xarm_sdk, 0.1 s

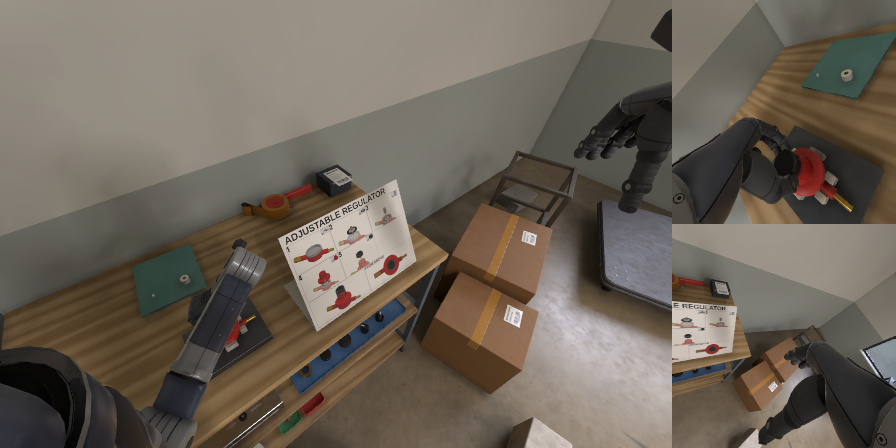R 481 -257 576, 0 0 -100, 100 0 0, 96, tips 15 -12 123, 21 106 124, 4 106 125, -13 107 122, -28 104 102. L 387 382 114, 0 0 -100, 35 -94 0, 34, tips 15 -22 124, 24 -70 125, 6 -71 125, -10 -40 64, -21 -39 57. Base. Head 12 44. Camera 114 17 780, 70 15 -70, 21 -98 0
right.set_servo_cartesian([481.4, -256.7, 576.3, -179.9, -0.1, 90.0])
right.set_gripper_position(850)
right.move_thumb(14.9, -12.0, 123.1)
right.move_index(21.1, 105.6, 124.2)
right.move_middle(3.9, 106.3, 125.3)
right.move_ring(-12.5, 106.7, 121.6)
right.move_little(-28.1, 104.4, 102.2)
left.set_servo_cartesian([387.1, 382.3, 114.4, -179.8, 0.1, 20.5])
left.set_gripper_position(298)
left.move_thumb(15.0, -22.0, 124.0)
left.move_index(23.6, -70.1, 125.1)
left.move_middle(5.6, -71.2, 125.2)
left.move_ring(-10.2, -40.1, 63.7)
left.move_little(-21.1, -39.1, 56.7)
base.move(0.0, 0.0, 0.0)
head.move(12.1, 44.1)

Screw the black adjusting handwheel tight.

right.set_servo_cartesian([481.1, -256.6, 576.4, -179.9, 0.0, 90.0])
left.set_servo_cartesian([386.8, 383.0, 113.5, -180.1, 0.2, 9.8])
left.set_gripper_position(165)
left.move_thumb(18.0, -52.7, 114.1)
left.move_index(21.7, -54.0, 121.3)
left.move_middle(5.8, -54.3, 119.3)
left.move_ring(-10.2, -40.2, 61.5)
left.move_little(-20.1, -40.1, 54.8)
